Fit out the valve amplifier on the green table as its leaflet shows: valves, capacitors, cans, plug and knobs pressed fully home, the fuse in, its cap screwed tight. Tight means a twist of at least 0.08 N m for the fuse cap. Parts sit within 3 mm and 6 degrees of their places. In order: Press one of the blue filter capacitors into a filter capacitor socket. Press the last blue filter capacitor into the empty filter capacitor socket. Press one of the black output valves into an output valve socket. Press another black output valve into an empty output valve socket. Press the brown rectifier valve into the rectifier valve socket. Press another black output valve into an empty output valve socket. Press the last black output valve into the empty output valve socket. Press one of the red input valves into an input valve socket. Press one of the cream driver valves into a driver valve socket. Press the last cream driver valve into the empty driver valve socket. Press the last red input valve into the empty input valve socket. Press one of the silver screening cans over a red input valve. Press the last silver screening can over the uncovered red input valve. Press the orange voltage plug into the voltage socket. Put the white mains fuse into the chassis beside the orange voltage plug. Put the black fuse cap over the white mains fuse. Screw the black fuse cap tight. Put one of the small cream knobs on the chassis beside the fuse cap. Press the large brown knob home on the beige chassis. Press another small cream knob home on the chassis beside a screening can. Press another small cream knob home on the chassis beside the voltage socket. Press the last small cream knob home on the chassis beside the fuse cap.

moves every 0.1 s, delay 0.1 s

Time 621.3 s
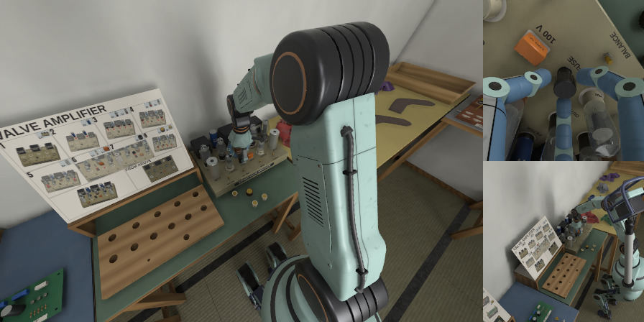C550 R498634370500600500442500418032t500476647i521512647m480512646e525523303

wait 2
R500500500500500500500
hold
Rt500506500i495497500m505498500
hold
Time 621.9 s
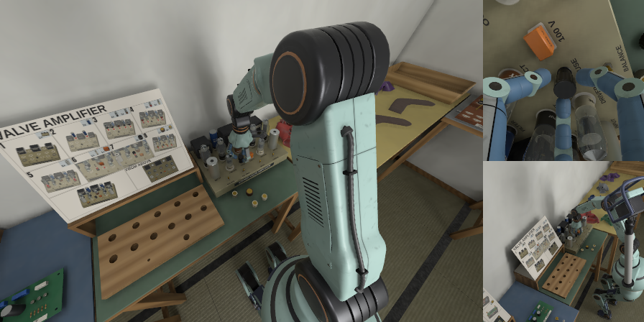C550 R498634370500600500456500410031t500476647i520512647m479512647e525523303

Rt500506500m505497500
R500500500500501500500t500506500i499499500m505497500
R500500500500504500500t500506500m501499500
R500500500500519500500t500503499i495497498m505497498
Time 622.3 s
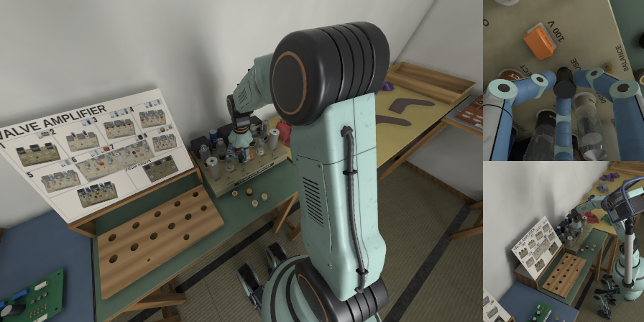C550 R498634370500600500454500411022t500483647i518510647m483510648e525523303

R500500500500535500500t500505496i490495495m509495495
R500501499500544500500t500508495i486493493m513492493
R500500500500545500500m511493493
R500500500500544500500m511493494
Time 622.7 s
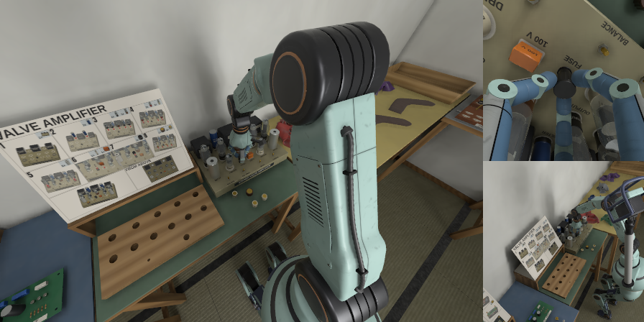C550 R498634370500600500416500446020t500483646i517509646m485509647e525523303

R500500500500541500500i487495494
R500499500500526500500m510494495
R500499500500510500500
hold
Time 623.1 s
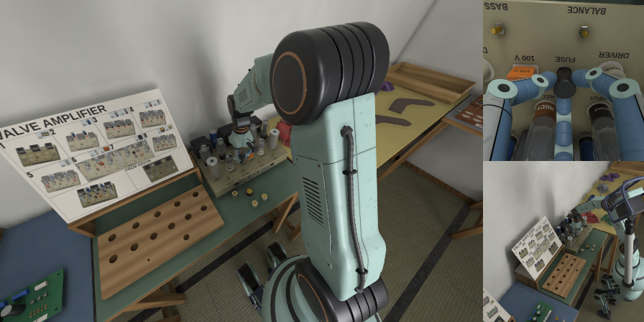C550 R498634370500600500400500490019t500483646i517509646m485509646e525523304

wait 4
R499499501
hold
hold
Rt500507497i490497496m507495496
R499499500501496500500t500502499i496499499m502498499
R499499500500481500500t500499500i501501500m499501500
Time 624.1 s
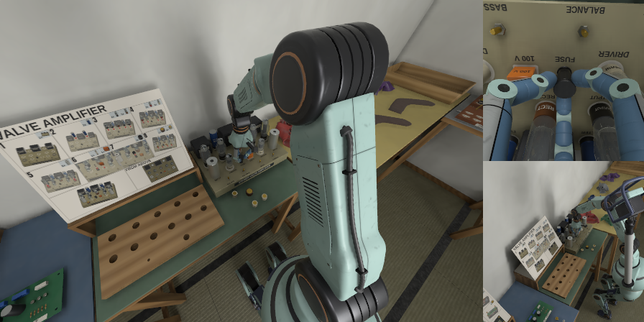C550 R498634370500600500400500490020t500483647i517509646m485509646e525523304

R500499501500465500500t500497500i503502500m497502500
R500499501500457500500t500496500i504502500m497503500
R500500500500455500500
R500500499500455500500t500497500i501500500
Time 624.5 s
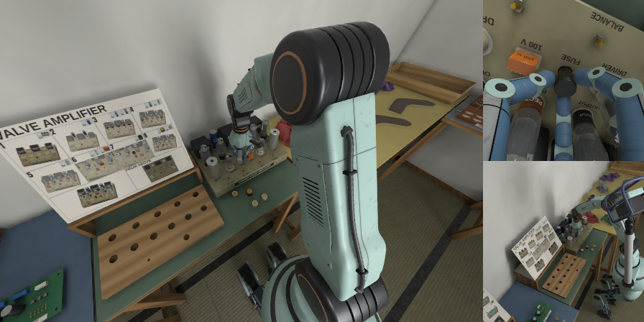C550 R498634370500600500419500442027t500479647i520511647m482511647e525523303

R500500499500458501500m499501500
R500500500500474500500i499500500m499500500
R500500500500490500500
hold
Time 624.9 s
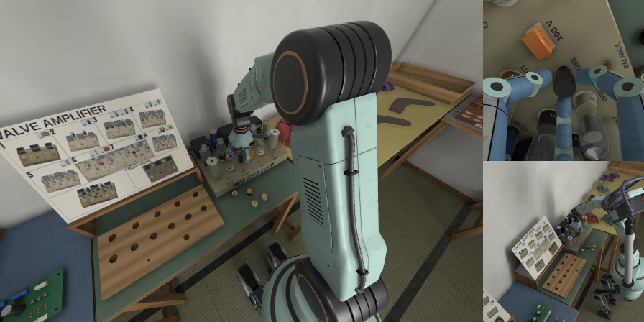C550 R498634370500600501454500411030t500477647i521511647m481512647e525522303

R500500500i500501500
hold
hold
R500501500
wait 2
